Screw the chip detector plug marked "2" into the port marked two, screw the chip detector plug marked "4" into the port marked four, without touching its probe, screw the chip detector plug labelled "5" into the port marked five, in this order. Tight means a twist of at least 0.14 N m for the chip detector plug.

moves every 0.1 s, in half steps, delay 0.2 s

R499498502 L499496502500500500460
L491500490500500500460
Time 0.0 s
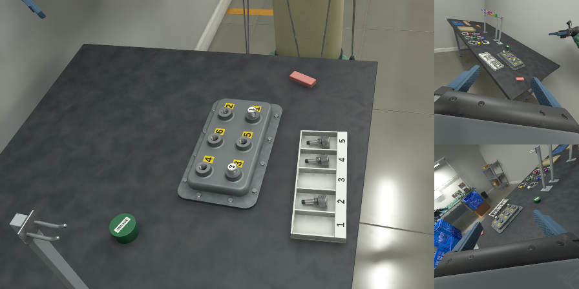C548 R410611458561527426421527445110e414650606 L601615458418525449448501585110e690630600

L479506468500500500460
R499498502 L464514445500500500460
L454520430500500500460
L446522417500500500460
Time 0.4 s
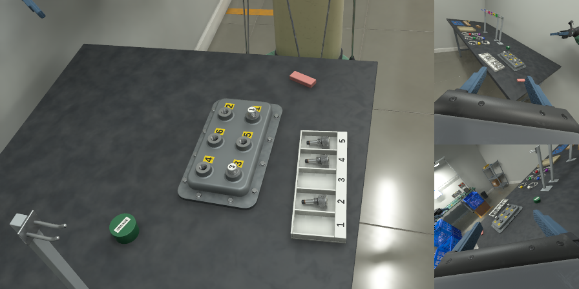C548 R410611458561527426421527445110e414650606 L599616453417525450448501585072e690630596

L445522413499500498480
L443526412
L442526410
L441528410e442528400
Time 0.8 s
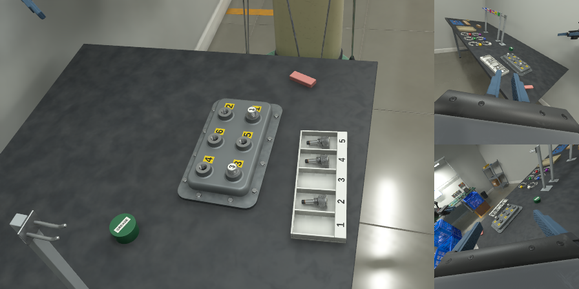C548 R410611457561527426421527445110e414650606 L588622435417526450449501586023e687634577

L441528412
L441530412499504498500
L441532412500508494500
L439534413503514489500
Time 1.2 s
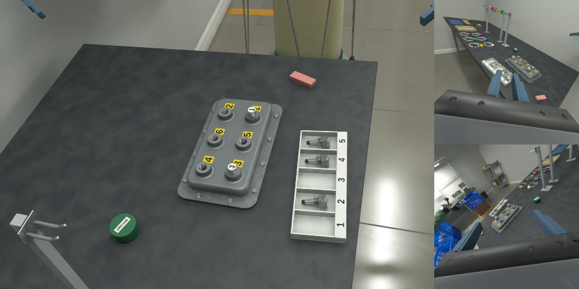C548 R410611458561527426421527445110e414650606 L575629416417526450449502586023e676638557

L440536415504518484500e435490381
L443536418504522482500e430486380
L440538423503524481500e426478379
L442538424502526479500e421468378
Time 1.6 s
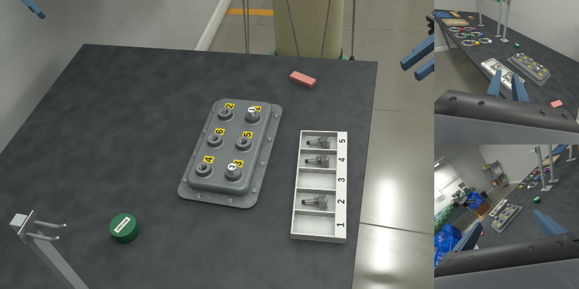C548 R410611457561527426421527445110e414650606 L563637397414533461459503591023e665638535

L440542425504528476500e411462377
L442546431506528476500e404456381
L444548439504528476500
L447548448504530476500
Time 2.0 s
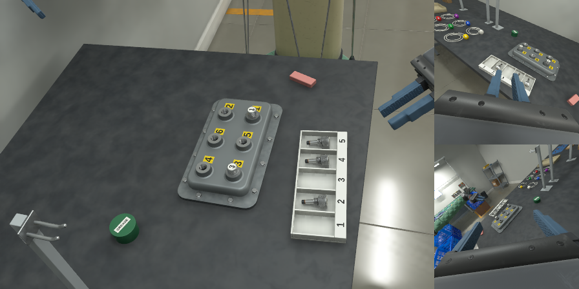C548 R410611458561527426421527445110e414650606 L550647380414547479479506598023e649632511

L454548459506530476500
L458546468504530476500
L465546476504526476500
L472540487503522481500
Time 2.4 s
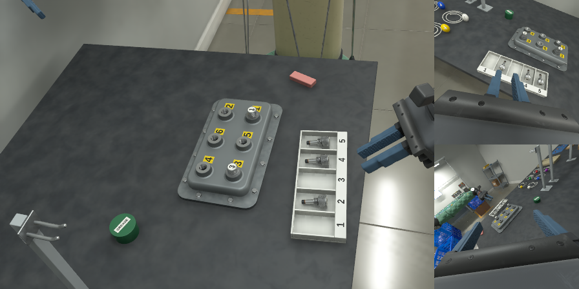C548 R410611458561527426421527445110e414650607 L540658369421561499502503600023e631622491

R501496504 L478532494503516487500
L485524500500508492500
L492514502499504496500
L497506503499502498500
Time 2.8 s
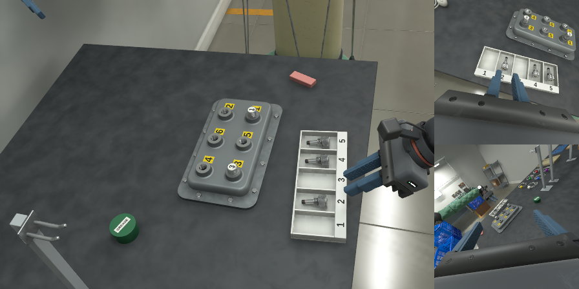C548 R410611458561527426421527445110e414650607 L534667366429570512517500599023e616613479

hold
hold
L501496502
hold
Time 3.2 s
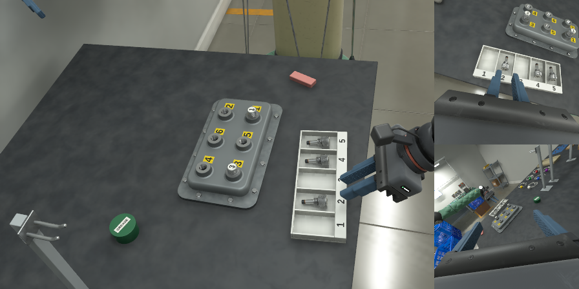C548 R410611458561527426421527445110e414650607 L533669366430571513518500598023e613612478

hold
hold
L502494506
L502492506
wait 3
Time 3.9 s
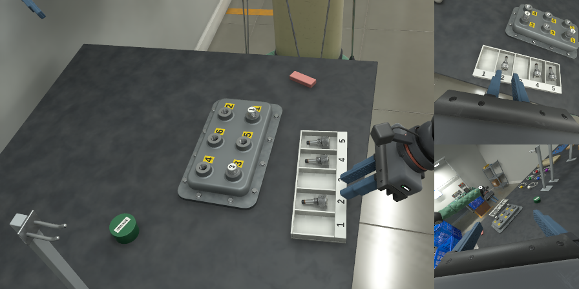C548 R410611458561527426421527445110e414650607 L533668366430571513518500598023e614613479

hold
Le487478483
Le498468476
Le501462473
Le497462474
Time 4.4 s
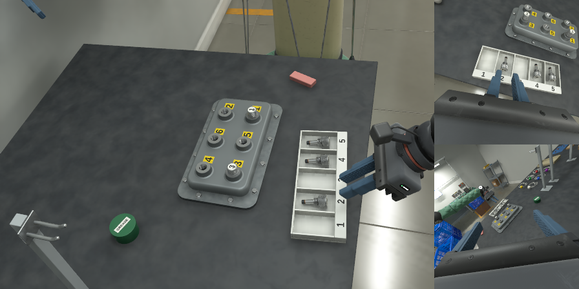C548 R410611458561527426421527445110e414650607 L533668366430571513518500598023e615612478

Le493462475
Le491462475
Le489464476
Le485468477
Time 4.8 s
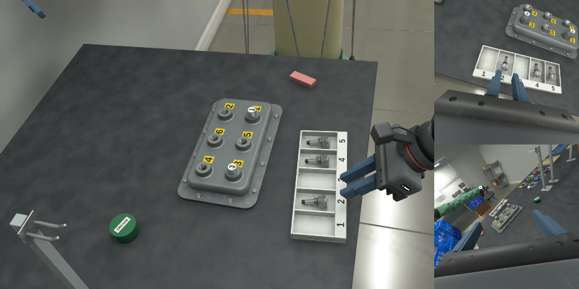C548 R410611458561527426421527445110e414650607 L533668366430571513518500598023e620605475

hold
hold
hold
hold
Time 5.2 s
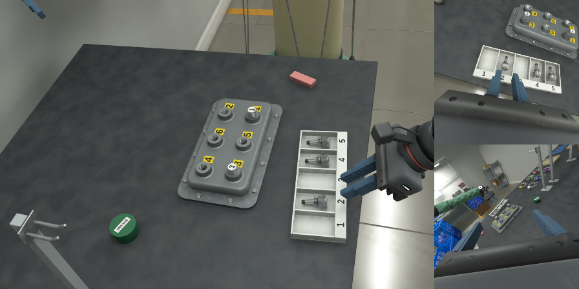C548 R410611458561527426421527445110e414650607 L533668366430571513518500598023e624599472

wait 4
L486506504
L474518503
L466522503500502500500
L469520502
L474518505
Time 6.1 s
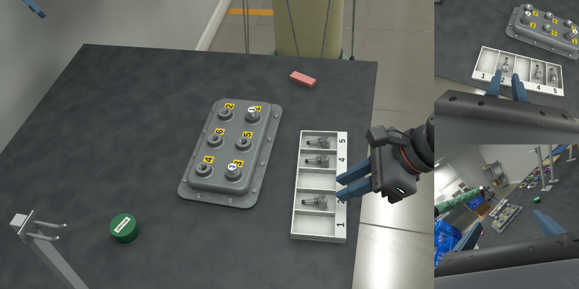C548 R410611458561527426421527445110e414650607 L530670366430570513518500598023e620600472

L483516507
L489514507
L493512506
L493508504
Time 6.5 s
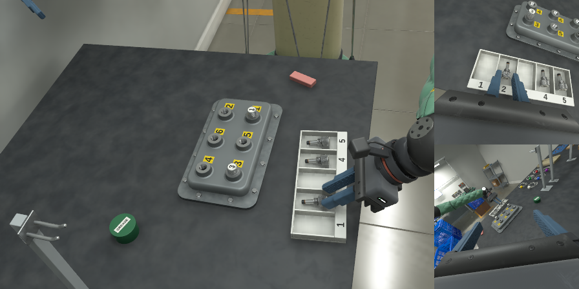C548 R410611458561527426421527445110e414650607 L525675366430570514519500598023e614602471

L493504504
L497500503
hold
hold
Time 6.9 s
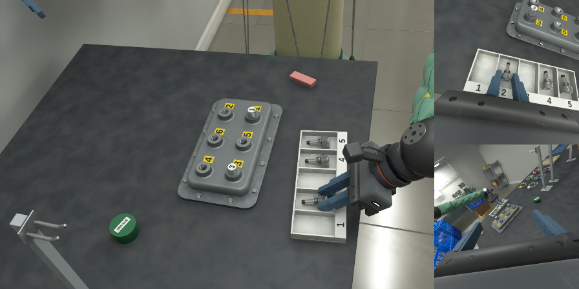C548 R410611458561527426421527445110e414650607 L523678367430570513519500598023e611602471

hold
L501496504500500500477
L501496504
hold
hold
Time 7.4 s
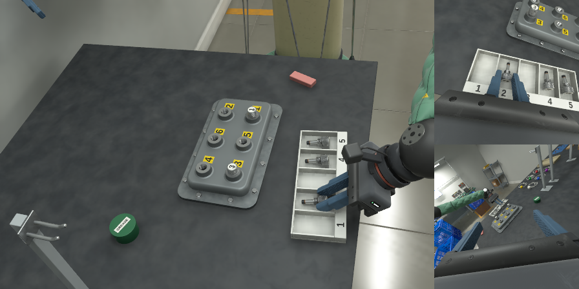C548 R410611458561527426421527445110e414650607 L523678367430570513519500598023e611602471

hold
hold
L501486504499500498500
L501470504497502497500
L499456504492506494500
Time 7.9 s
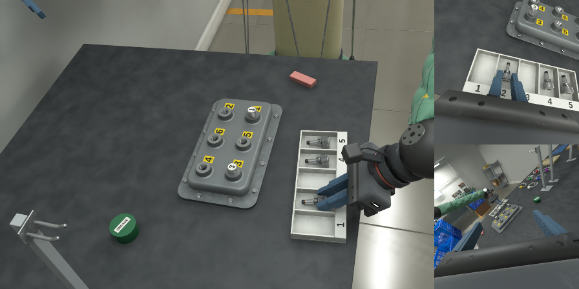C548 R410611458561527426421527445110e414650607 L523678367430571514519500598018e611602471

L495450505489512489500
L491448511485516483500
L486446516482518480500
L482446524479520477500
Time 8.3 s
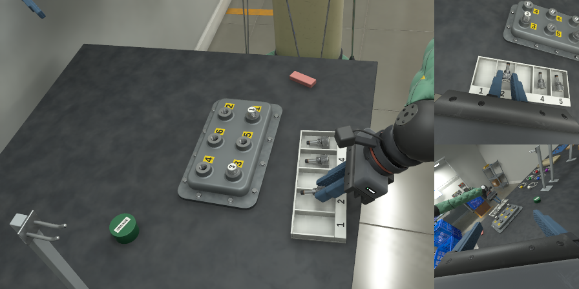C548 R410611458561527426421527445110e414650607 L523670367436576513525504597018e616599470

L477450529479520477500
L471452537477520477500
L468458544477520477500
L466462549479522475500
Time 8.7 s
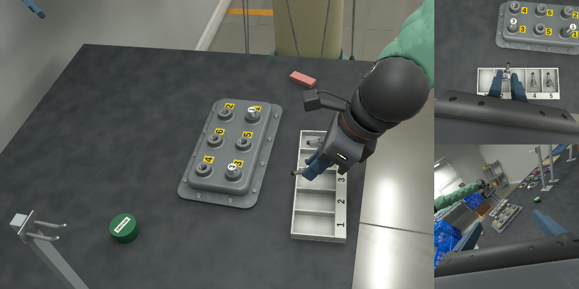C548 R410611458561527426421527445110e414650607 L518660372451587509539513591018e621592468

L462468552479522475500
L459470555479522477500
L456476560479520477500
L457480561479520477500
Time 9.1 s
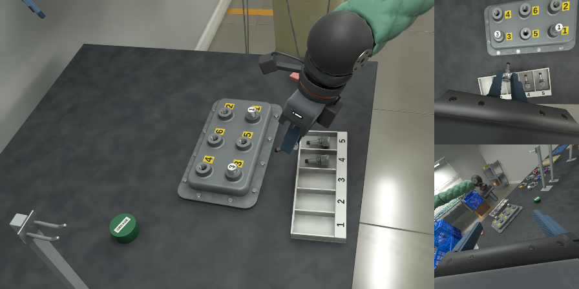C548 R410611458561527426421527445110e414650607 L511653382468595500555519581018e624585466

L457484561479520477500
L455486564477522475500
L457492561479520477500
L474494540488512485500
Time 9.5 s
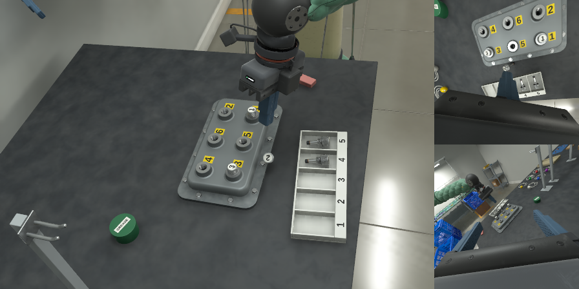C548 R410611458561527426421527445110e414650607 L502650394483598488570520568000e622581463

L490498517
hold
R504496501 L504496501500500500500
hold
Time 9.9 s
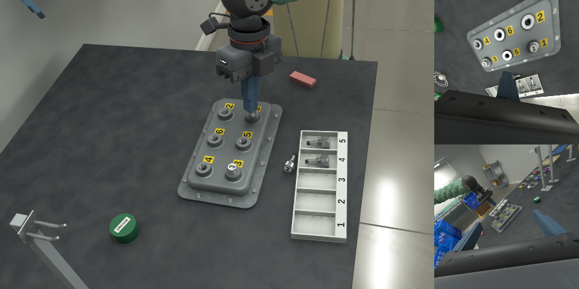C548 R409611458561527426421527445110e414650607 L497650401491598481577519561000e617579462

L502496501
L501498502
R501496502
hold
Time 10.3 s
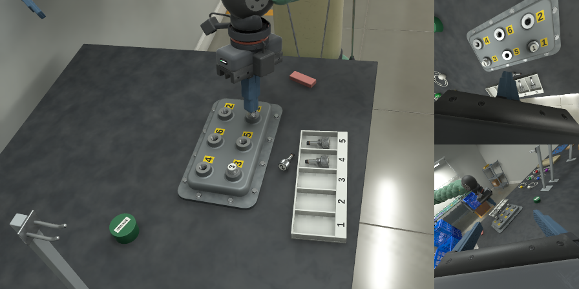C548 R410611458561527426421527445110e414650607 L497649401492598481577519561000e617578461

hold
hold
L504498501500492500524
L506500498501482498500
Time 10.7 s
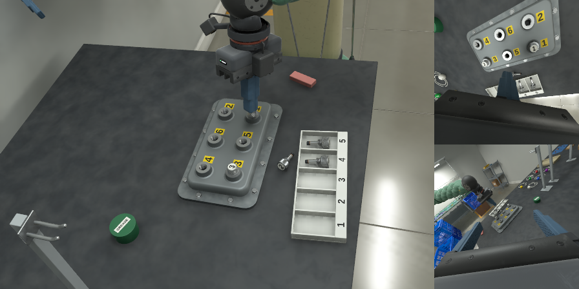C548 R409611458561527426421527445110e414650607 L497650401492598481577518561000e617579461

L507502494503474495500
L506504492504470493500
L507506494504466493500
L509506494504464493500
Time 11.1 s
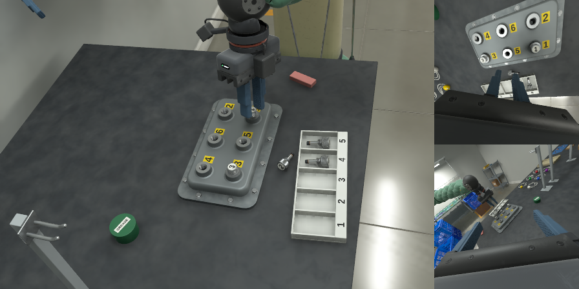C548 R410611458561527426421527445110e414650607 L498650400496598482568516572024e615579461

L508506492504464493500
L508506492504464493500
L509506494504462493500
L510506491504462493500
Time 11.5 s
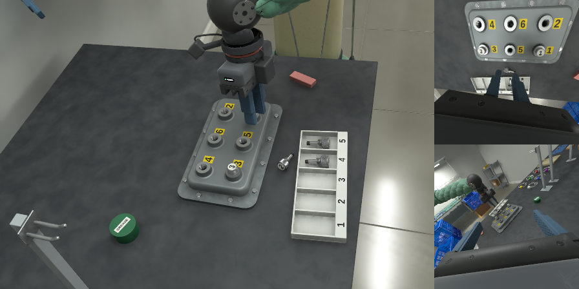C548 R409611458561527426421527445110e414650607 L499652398506599486548510587024e610580461

L508508492504464493500
L508508492504464493500
L509510494504462493500
L508510492504462493500
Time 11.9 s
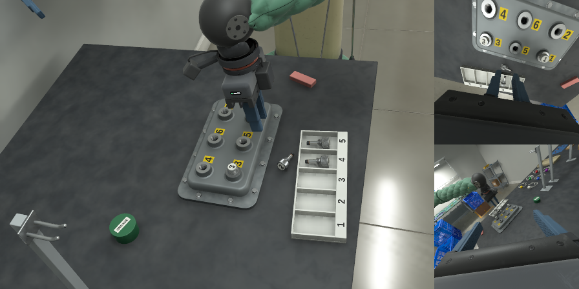C548 R409611458561527426421527445110e414650607 L500655396514599492523505597024e604581461

L510510491504462493500
L510510491504464493500
L509510494504464493500
L511510493504464493500
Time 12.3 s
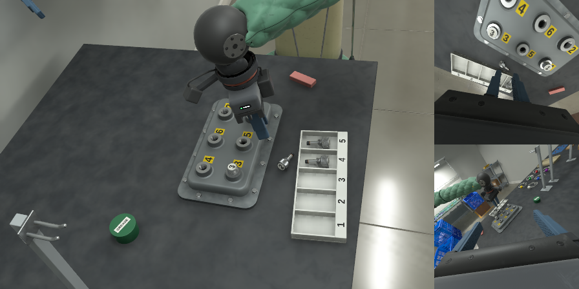C548 R409611458561527426421527445110e414650607 L501657393521598500496501600024e598582461

L508512492504462493500
L510512491504464493500
L511512493502464493500
L511512493504464493500
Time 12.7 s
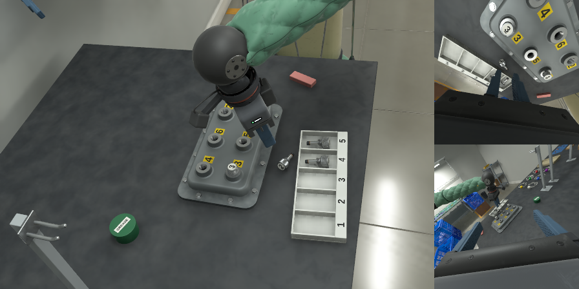C548 R409611458561527426421527445110e414650607 L503660391525596510469498595024e591584461

L510514491504462493500
L508512492504462493500
L509512494504464493500
L509512494504464493500
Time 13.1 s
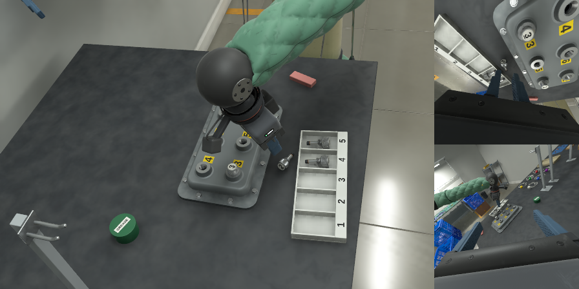C548 R409611458561527426421527445110e414650607 L504664389526594520445498583024e584585462

L509514494502466493500
L511512493502470493500
L507508496503476495500
L506504498501482498500
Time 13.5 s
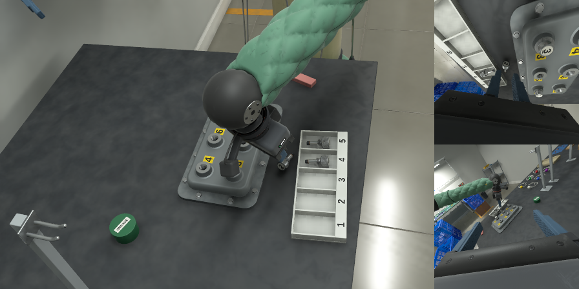C548 R409611458561527426421527445110e414650607 L506667387525592529426499567024e577586463

L504502501499490498500
L505500503499494498500
hold
hold
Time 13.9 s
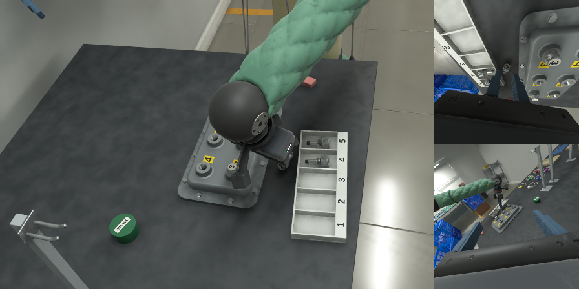C548 R409611458561527426421527445110e414650607 L506669386524591533418500558024e573586464

hold
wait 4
L509512510501502502500
L513530517
L513536519500502500500
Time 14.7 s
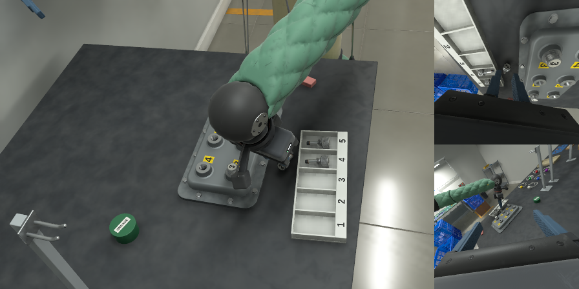C548 R409611458561527426421527445110e414650607 L506669387524591533418500557024e573586464

L511532518500502500500
L510526514
L507520511
L506512509
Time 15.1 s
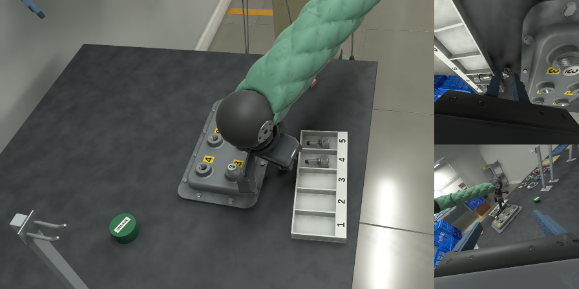C548 R409611458561527426421527445110e414650607 L509677390524591533419500559024e575590465

L506508507
L505504505
hold
hold
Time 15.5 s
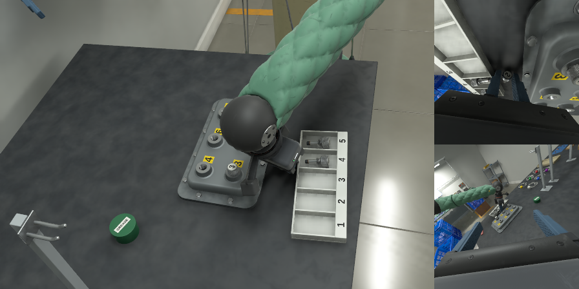C548 R409611458561527426421527445110e414650607 L509680390524591533419500559024e575592466

hold
L503496503500500500476
hold
hold
hold
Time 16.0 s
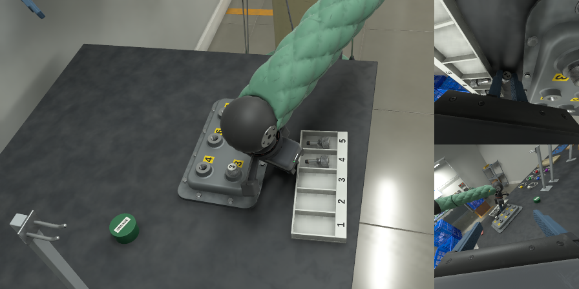C548 R409611458561527426421527445110e414650607 L509680391524591533419500559019e575592466

L501486504499500502500
L501470504497502505500
L501456504496504507500e508498498
L500450506491506513500e530500496
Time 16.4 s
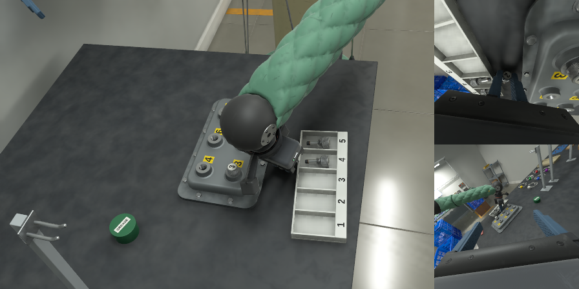C548 R409611458561527426421527445110e414650607 L509679391523592532419500559019e576592466

L495446512487510520500
L492444515484512525500
L484444519483514529500
R502498501 L479446522481514530500
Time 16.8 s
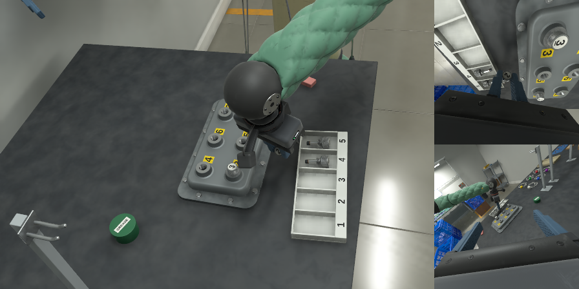C548 R409611458561527426421527445110e414650607 L508669392515596524423496564019e590592465

L476452525483514529500
L472458528483514529500
L471462531481514530500
L470466533481514530500
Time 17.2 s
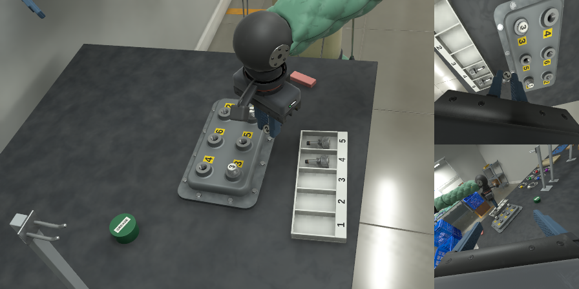C548 R410611458561527426421527445110e414650607 L503658397496599510432490572019e607592465

L469472537481514530500
L467476538481514530500
L465480539479514530500
L467486538481514528500
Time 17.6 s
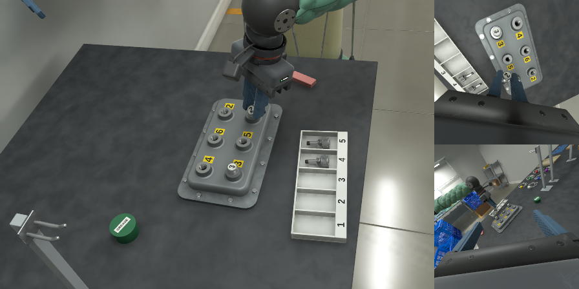C548 R410611458561527426421527445110e414650607 L496652403476597497442488580019e618595469

L469492539481516528500
L469494537481516530500
L471500537481514530500
L475504536481514530500
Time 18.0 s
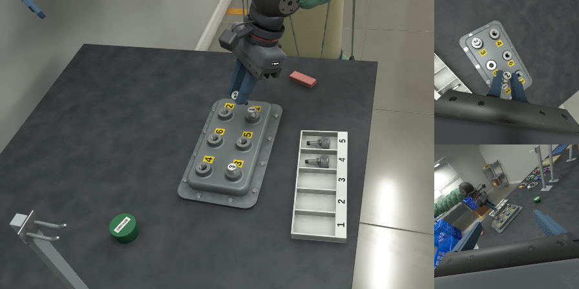C548 R410611458561527426421527445110e414650607 L489650411456589488453489588019e627600473

L476508533479514530500
L481512530479514530500
L486516526481514530500
L492518523483514528500
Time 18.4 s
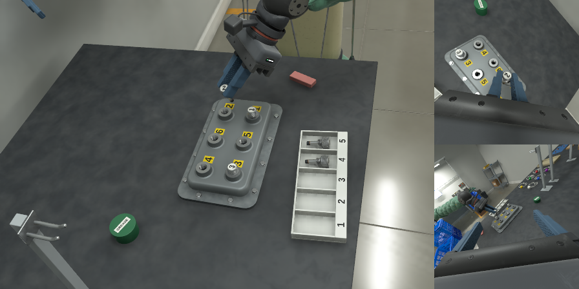C548 R410611458561527426421527445110e414650607 L484652418437575482465493593019e633607480

L493516519485510521500
L495518514490508515500
L498516509492506510500
L500512506496502507500
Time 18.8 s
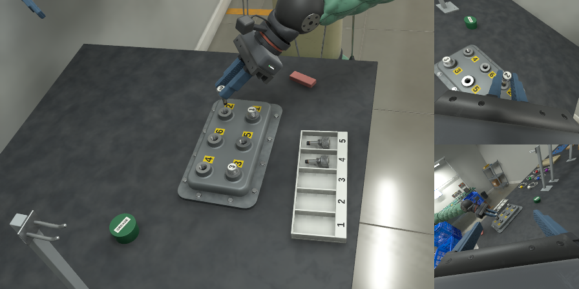C548 R410611458561527426421527445110e414650607 L482656422424561480474499596019e638614487

L499506504
hold
hold
L501498502500502500500
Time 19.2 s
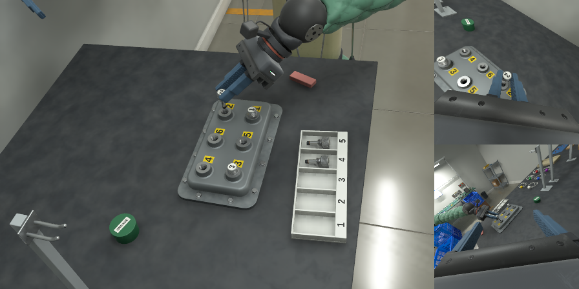C548 R410611458561527426421527445110e414650607 L481659423421557480475500597019e639616489

hold
hold
hold
hold
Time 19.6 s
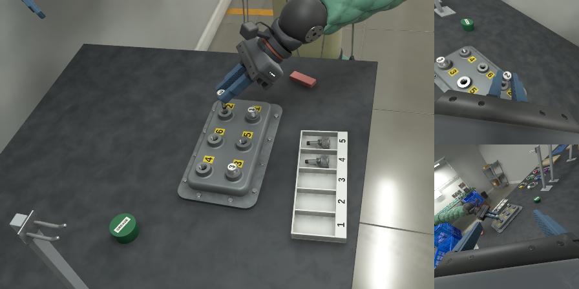C548 R410611458561527426421527445110e414650607 L481659423420557480476500597019e639616489

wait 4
L501498504
L501502504
L501506504
L501508502501498502500
L501508502
L501508502
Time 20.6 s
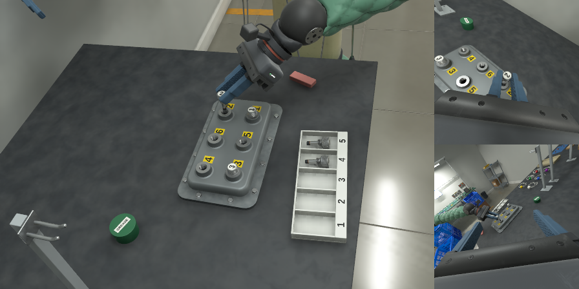C548 R410611458561527426421527445110e414650607 L481660423420557480476500597019e639616489

L501506502
L501508504
L501508504
L503508503
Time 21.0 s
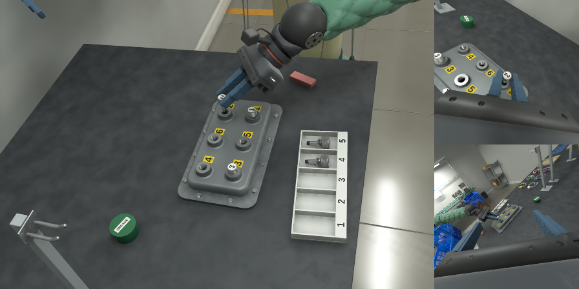C548 R410611458561527426421527445110e414650607 L481662423420557480475499597019e638617490

L502508501
L502508501
L501506502
L501506502
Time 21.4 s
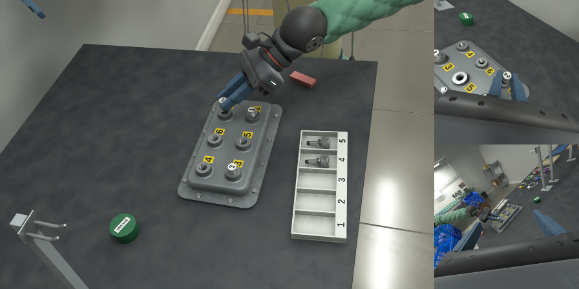C548 R410611458561527426421527445110e414650607 L481665423420557480475499597019e638618490

L501508502
L501508502
L501504504
hold
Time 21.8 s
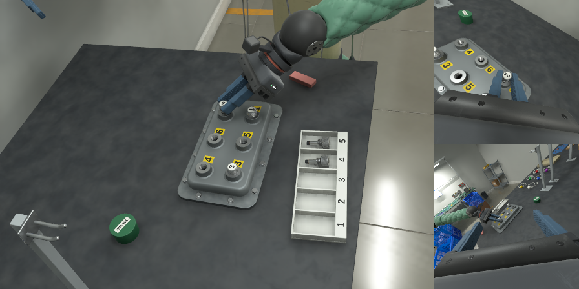C548 R410611458561527426421527445110e414650607 L481667423420557480475499597019e637619491

hold
L501496502
hold
hold
hold
L501496502500500500510
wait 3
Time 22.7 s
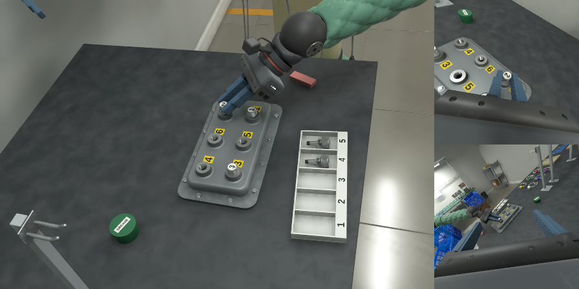C548 R410611458561527426421527445110e414650607 L481667423420557480475499597025e637619491

L501498504501500496500
L501498504504500482500
L501496504507500471500
L502496501509500464500
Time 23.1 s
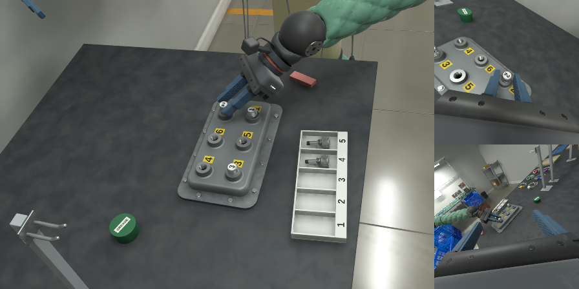C548 R410611458561527426421527445110e414650607 L481667423422559480475499597029e637619490

L502496501510500462500
L501496502508500462500
L501498504508500462500
L502496501508500462500
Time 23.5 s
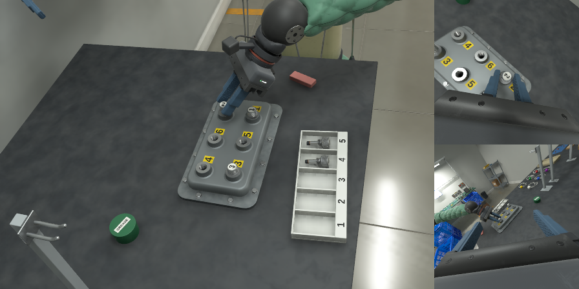C548 R410611458561527426421527445110e414650607 L481667423439578485475499597029e631614484

L502498501510500462500
L504498501510502462500
L502496501510502462500
L503498503508500462500
